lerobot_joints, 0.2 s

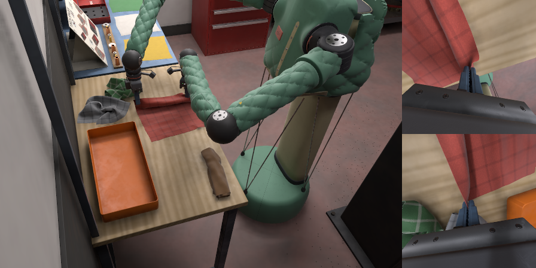R joints 94 36 -114 96 -82 58 -124, 808 -107 906, 0 21 -98, -1 98 21, 2. L joints 78 21 -97 116 75 -85 -118, 563 -98 906, 0 0 -100, -57 -82 0, 3. Torso joints 732. Base. Camera 967 1176 2011, -25 -65 -72, -95 31 5
{"right_j1.pos": 94.4, "right_j2.pos": 35.6, "right_j3.pos": -114.1, "right_j4.pos": 96.2, "right_j5.pos": -81.9, "right_j6.pos": 57.8, "right_j7.pos": -124.0, "right_grip.pos": 2, "left_j1.pos": 78.2, "left_j2.pos": 20.8, "left_j3.pos": -96.8, "left_j4.pos": 116.5, "left_j5.pos": 74.8, "left_j6.pos": -85.3, "left_j7.pos": -117.5, "left_grip.pos": 3, "t1.pos": 732.4, "forward.pos": 0.0, "left.pos": 0.0, "turn_left.pos": 0.0}

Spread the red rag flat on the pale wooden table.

{"right_j1.pos": 93.0, "right_j2.pos": 37.2, "right_j3.pos": -113.9, "right_j4.pos": 96.0, "right_j5.pos": -82.6, "right_j6.pos": 56.9, "right_j7.pos": -125.6, "right_grip.pos": 0, "left_j1.pos": 77.4, "left_j2.pos": 18.9, "left_j3.pos": -97.7, "left_j4.pos": 114.8, "left_j5.pos": 73.3, "left_j6.pos": -84.8, "left_j7.pos": -117.9, "left_grip.pos": 5, "t1.pos": 733.3, "forward.pos": 0.0, "left.pos": 0.0, "turn_left.pos": 0.0}
